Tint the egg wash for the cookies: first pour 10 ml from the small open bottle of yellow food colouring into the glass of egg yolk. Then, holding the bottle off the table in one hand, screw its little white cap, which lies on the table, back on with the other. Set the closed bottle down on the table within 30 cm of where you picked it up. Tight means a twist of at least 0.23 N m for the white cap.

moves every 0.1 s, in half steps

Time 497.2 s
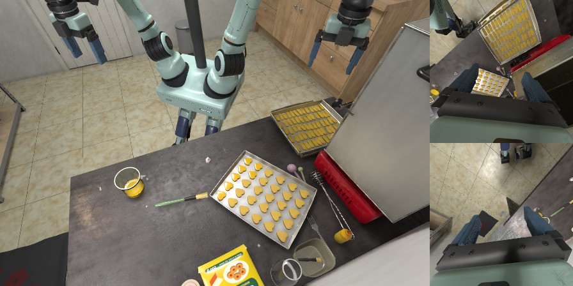C552 R396592407500600500592500460094e401548481 L579592390500600500592500460094e529545444

R500500500500500500460 L500500500500500500460
R500500500500500500460 L496498498498504500500
R500500500500500500462 L493494491496512500500
R502500498500498500500 L486488484492522499500
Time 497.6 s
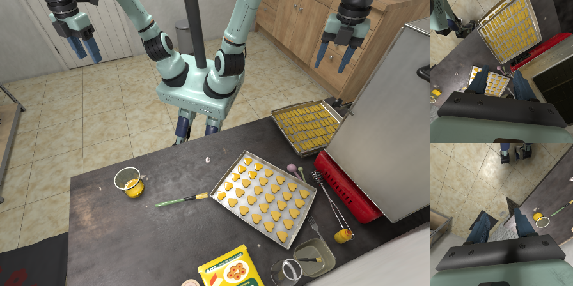C552 R396592407500600500592500460040e401548481 L579591389500600499590499457054e529545445

R502502498500494500500 L478484477488534499500
R504502496500492500500 L473480473484540498500
R506504497500488500500 L471480471484544496500
R509506493500484500500 L469480468484544496500
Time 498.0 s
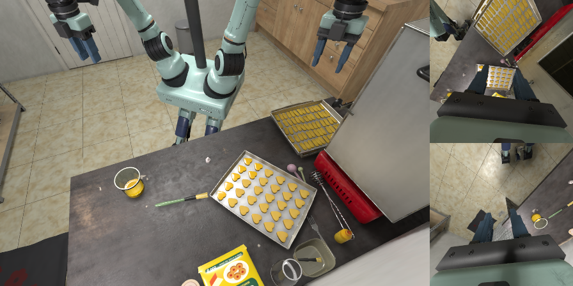C552 R397592407500600500594500465039e401548480 L574588385500600490578494438054e529545448

R511508491500478500500 L468480464483544494500
R515510488500474500500 L464480460483544494500
R520512486500470500500 L462478458483544494500
R524514485500470500500 L461478455483544492500
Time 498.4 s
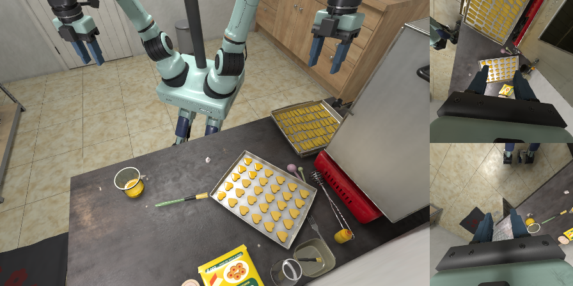C552 R399594405500600500598500479039e401548479 L568585378500598481559484421054e529545451

R526516481500468500500 L459478453483544492500
R530518479500468500500 L457480451481542490500
R535520476500468500500 L459482449481542490500
R539524474500468500500 L460486447479542488500
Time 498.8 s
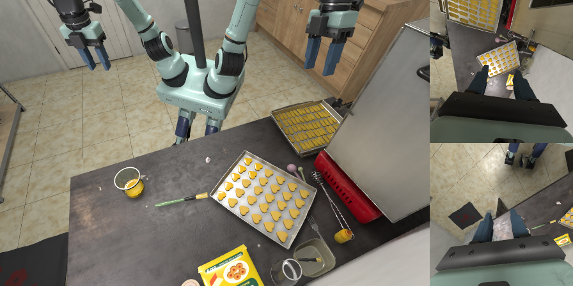C552 R405597401500600500600500498039e401548476 L562581370500596470537473411054e530545452

R543526473500466500500 L460488445479542488500
R547530471500466500500 L462494445479540486500
R550530469500466500500 L462496443479540486500
R554534468500466500500 L466502442480540484500
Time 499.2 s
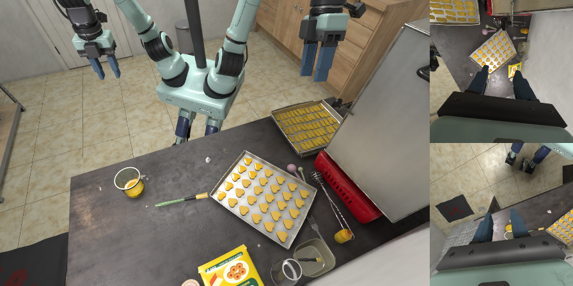C552 R413602397500600500598500518039e402549471 L555580360499591460512460409054e532545453

R558536464500464500500 L470506442480538482500
R564540463500464500500 L472514443480538480500
R566542463500464500500 L476520443478536477500
R568544463500464500500 L480526443478536477500
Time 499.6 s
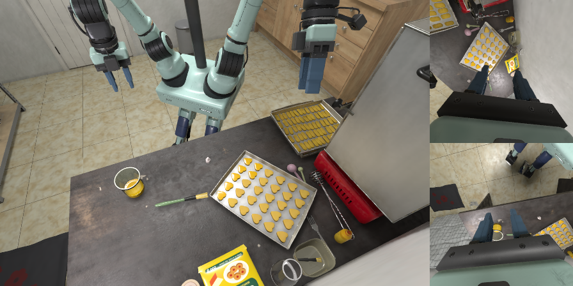C552 R423608390499600501593500538039e404550464 L551583350500586449487450415054e534546452

R573546462498462498500 L486532444479534475500
R577548460498462498500 L492540445479534474500
R579550458498462500500 L496546447479532472500
R581552459500462500500 L502554448479530470500
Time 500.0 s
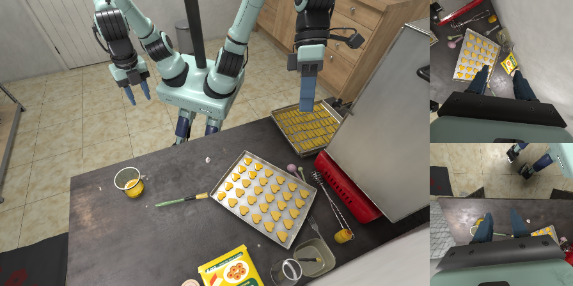C552 R436616384500600500582500557039e407553454 L549589341502579439463444426054e535546451

R581554461500462500500 L507560451479528470500
R583554461500462500500 L513568451479528468500
R585556461500462500500 L519574454480526466500
R585556461500462500500 L525580456480524464500
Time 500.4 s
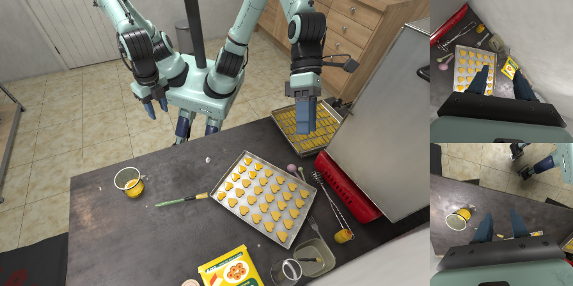C552 R450626377500600500567500574039e413557443 L552601333506571430441446440054e537547448

R583558463500462500500 L531584457480522462500
R580558465498462498500 L537588460480520462500
R580558467498462498500 L538592462482518460500
R578558468498462498500 L544594465485516458500
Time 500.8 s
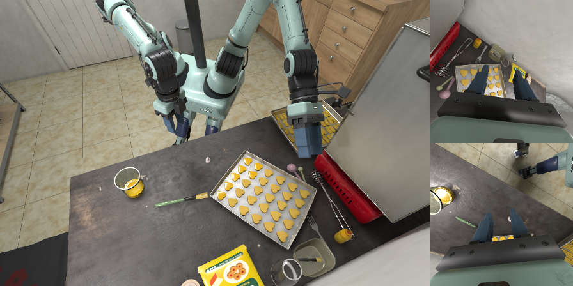C552 R464635372500600500549500587039e420563433 L558616326512561422423456453054e538548440

R574558470500462500500 L548596465485512458500
R570556471500464500500 L550596465485512456500
R565556475500470500500 L552596468487510456500
R561554477498478500500 L556594468489508455500e467544376
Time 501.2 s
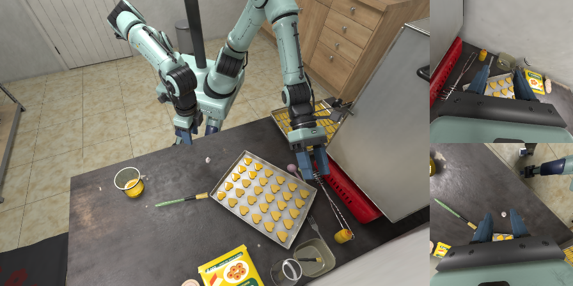C552 R475645367500600500531500595039e428571425 L566632320521551416411474462054e534551424

R557552480498486500500 L556594468489504455500e464556371
R550554481 L556594464491504455500
R546556483 L559598458492502459500
R540554484 L557594456495500469500
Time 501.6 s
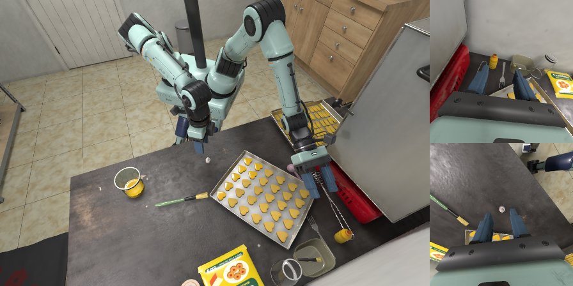C552 R484654364500600500526500596039e436578420 L576648314530540414406495465054e529562402

R529548489500500500500 L549586455496500481500
R517536494 L539564458
R508524497 L526546463
R504514498 L515526473
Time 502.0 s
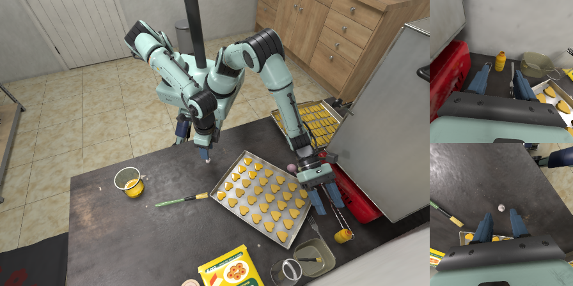C552 R487660363500600500526500596039e439582417 L582659307532537413406500465054e528577388

L508514485
L503504494
hold
hold
R500508502 L503502490
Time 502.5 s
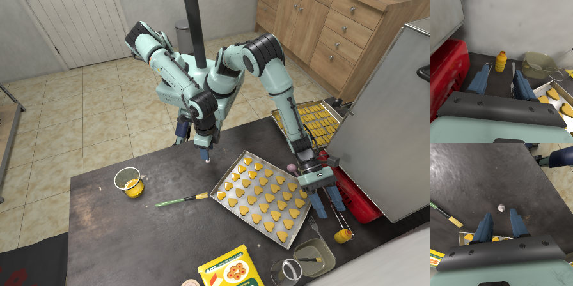C552 R487661363500600500527500596039e439583417 L583660306532537413406500465054e528579387

R500516500 L508508479
R500528500 L514514463
R500536498 L519520454
R500542500 L520524446
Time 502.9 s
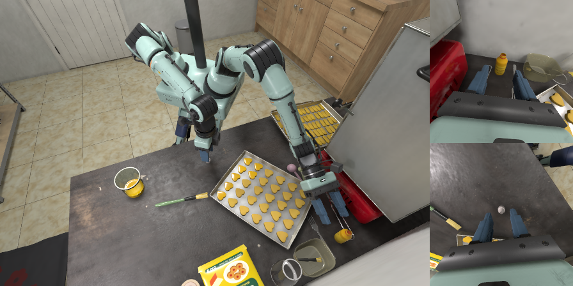C552 R487664363500600500526500596039e440584416 L585662301532537413406500465054e529583384

R500542500 L522524444
R500538500 L520522450
R500532500 L517518458
R500524500 L511512469
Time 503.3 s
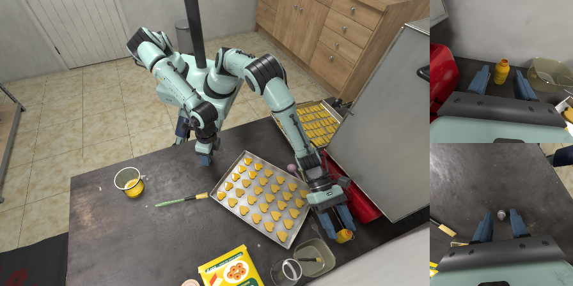C552 R487671363500600500526500596039e440587415 L588666292532538413406500465054e530591380

R500516500 L508508479
hold
R500504500
hold
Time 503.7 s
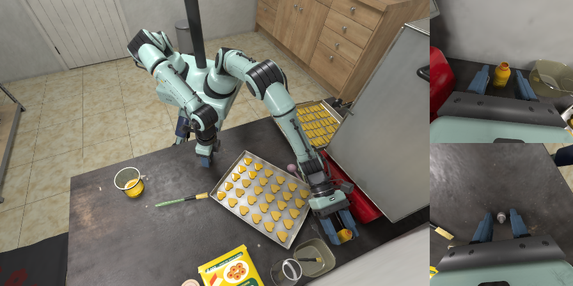C552 R487673363500600500526500596039e440588414 L589667290532538413406500465054e531594379

R500500500500500500461 L500500500500500500460
L500500500500500500460
L500500500500500500463
R500500500
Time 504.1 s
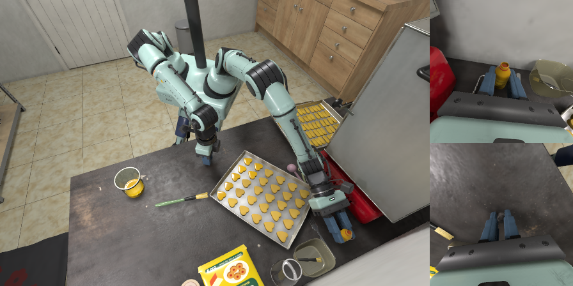C552 R487673363500600500526500596017e440588414 L589667290532538413406500465028e531594379

hold
hold
R498486500 L498486502
R496470500 L495470506
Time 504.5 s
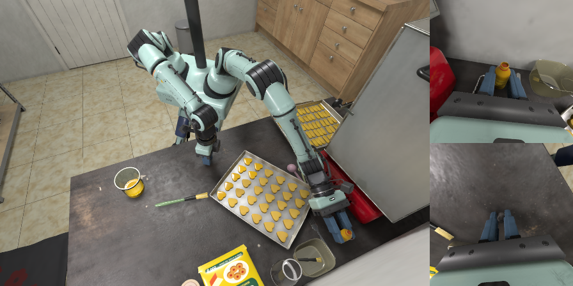C552 R487673363500600500526500596017e440587414 L589667290532538413406500465028e531594379

R488450499 L485446510
R478438498 L470430517500504500500
R464436496 L447418520500514500500
R450438495500498498500 L427418524500528500500
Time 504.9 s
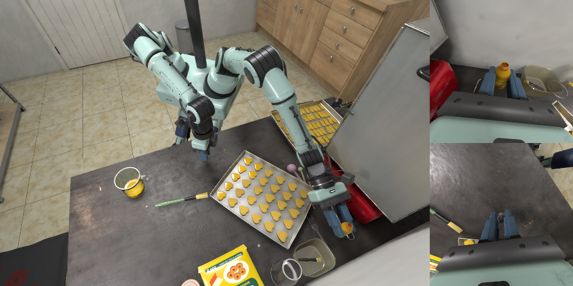C552 R484663362500600500526500596017e438583417 L585656292530537412406500467028e529584384

R440448495500494496500 L407428526500540500500e514418560
R434456495499490494500 L392440528500546500500
R430468496499488494500 L378452529500548500500
R428474496499486494500 L368460530500548500500
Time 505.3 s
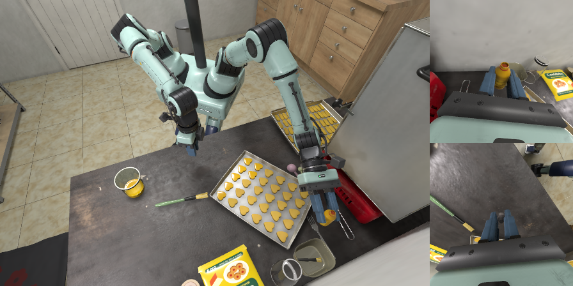C552 R474655361503600499522500598017e428578419 L568645296510537408401500490028e530571393

R426480496499486494500 L360468531500548502500
R424482496499486492500 L358474531500546502500
R426486498499488492500 L356480532500544500500
R428490498499488492500 L354484532500542500500
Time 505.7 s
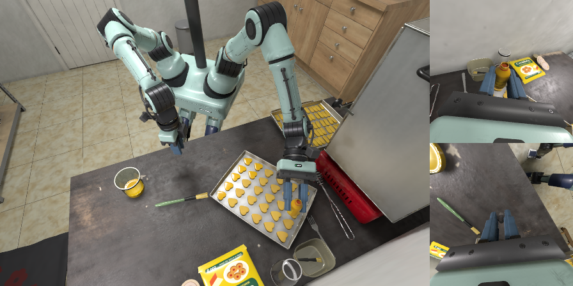C552 R461652360507600499514500599017e418575422 L545640301485537408401500516028e530564400

R430494498499488494500 L355488534500540500500
R432494498501488494500 L355490534500538500500
R434496501501490494500 L357492535500538500500
R436496501501490494500 L357494535502536500500
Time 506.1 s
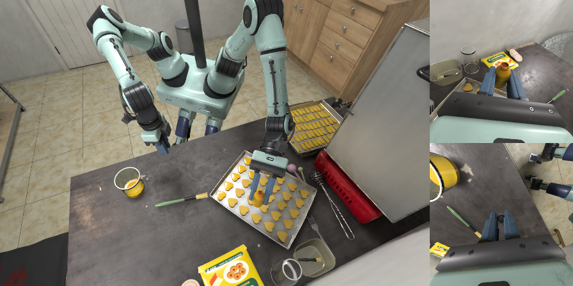C552 R450651360511599499508500600017e410574425 L521638307465537414407500537028e528560405

R437498501499490494500 L357494535502536500500
R439498501499490494500 L359496535500536500500
R441498502501490494500 L359498537500536500500
R443500504501490494500 L359500537500534502500
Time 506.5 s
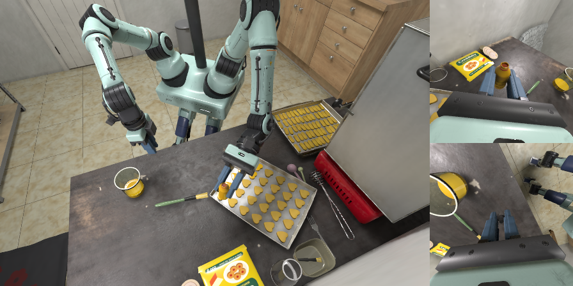C552 R439651360515599500502500600017e403574428 L497637312448537423417500556028e525558406

R445500502501490494500 L359500539505534507500
R447500502499490494500 L361502541509534511500
R451500503501490494500 L367500542516534516500
R455500503500490496500 L371500542522532521500
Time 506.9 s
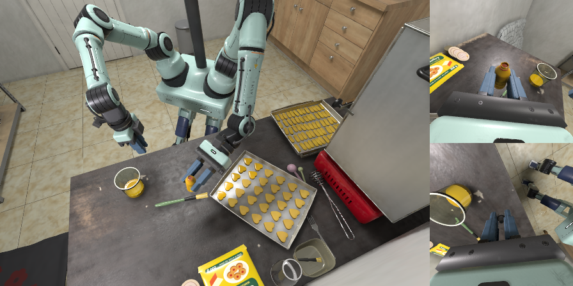C552 R430651361518598501496500600017e398575430 L474638319432537436430493571028e522559404

R459502504500490496500 L377500541528530523500
R463502504500490496500 L383500541530530523500
R465500504501492494500 L387502544532530522500
R467500504501492494500 L388500544532528522500
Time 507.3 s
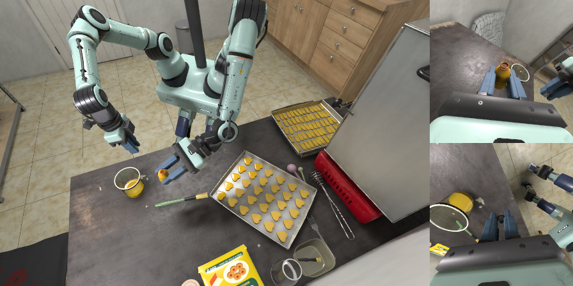C552 R424651361521598502490500599017e395576431 L453638326418536456445472579028e517561400

R469500505501490494500 L388502544534522522500
R471500505501490494500 L388502544538516522500
R475500503501490494500 L391502542540510523500
R477502504501490494500 L399502539540504523500
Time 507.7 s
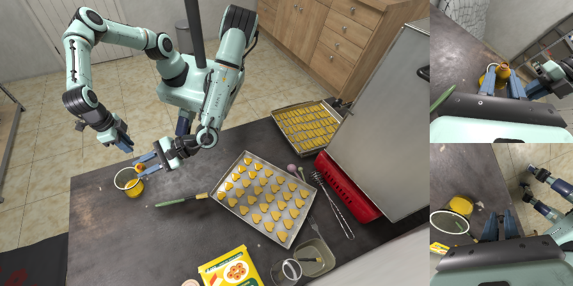C552 R419651362524597504485500599017e392578432 L434638333409532472459450576028e511565395

R486500502500492496500 L414502535536502520500
R490500503500494496500 L431504527532500518500
R494500501500496498500 L446506518523500513500
L458508515515500508500
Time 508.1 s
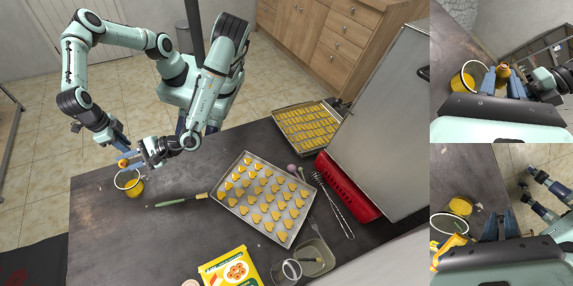C552 R417651362526596505480500598017e390579432 L421639338406527479466432565028e506568392

L473506509
hold
L496500502502500500500
L500500500
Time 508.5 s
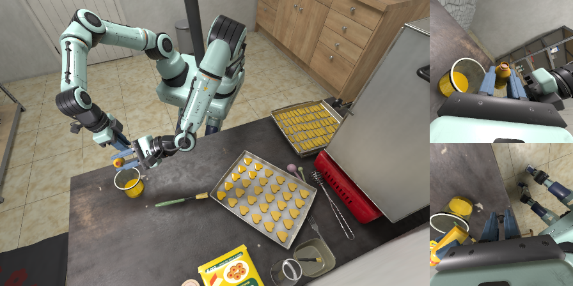C552 R416651362526596505480500598017e390579432 L418640339406526480467429562028e504569392

hold
hold
L502500500506500505500
L502498498513500508500
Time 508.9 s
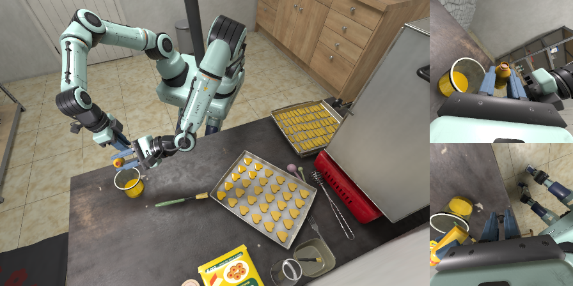C552 R417651362526596505480500598017e390579432 L418640339406526480467428562028e504569391

L502498498525500513500
L500496496532500516500
L500496496536500520500
L503496494538500520500
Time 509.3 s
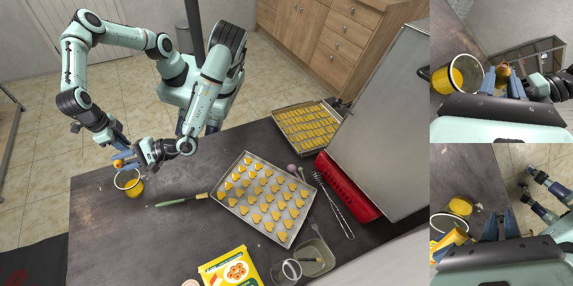C552 R417651362526596505480500598017e390579432 L418639338404521484474417549028e504572389

L503498492538500520500
L503500494540500521500
L503500494540500523500
L502500496540500521500
